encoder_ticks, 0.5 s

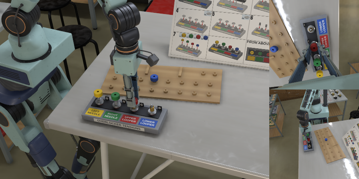R joints -18 29 -37 101 21 57 141, 508 -91 78, 0 0 -100, 20 -98 0, 24. Torso joints 397. Base. Camera 1003 -885 870, -40 66 -63, 88 46 -8
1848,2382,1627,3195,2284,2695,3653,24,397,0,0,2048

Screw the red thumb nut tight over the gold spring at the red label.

1849,2382,1628,3195,2284,2695,3651,39,397,0,0,2048
